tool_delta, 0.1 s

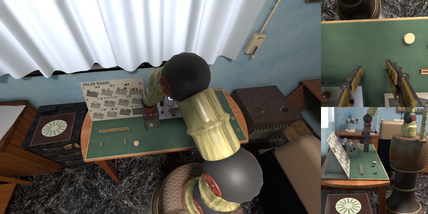R -53 846 440, 1 100 0, -99 1 -12, 58. Base. Camera 959, 0 82 58, 100 0 0

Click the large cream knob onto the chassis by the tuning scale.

R529548506499501500500 B500500500
